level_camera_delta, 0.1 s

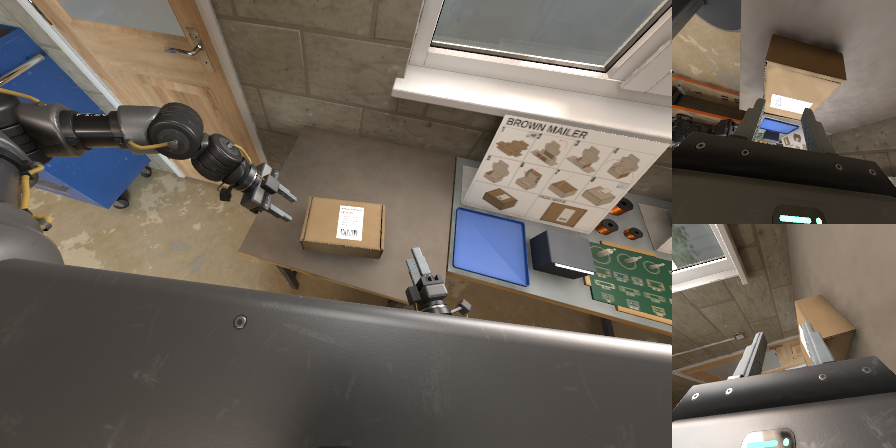R 202 583 206, -13 15 98, 2 99 -15, 50. L -126 536 331, 57 82 -7, 13 0 99, 50. Base. Camera 725, 0 89 47, 100 0 0

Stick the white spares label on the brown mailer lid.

done
